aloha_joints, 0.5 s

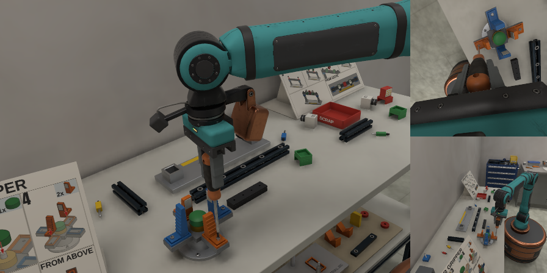R joints -63 10 82 0 88 160, 380 623 221, 0 0 -100, 99 -12 0, 31. Camera -116 944 620, 75 -47 -47, -57 -81 -9
[-1.097, 0.173, 1.425, 0.002, 1.540, 2.786, 0.29]

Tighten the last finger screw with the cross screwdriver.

[-1.099, 0.171, 1.424, -0.002, 1.543, 1.624, 0.20]
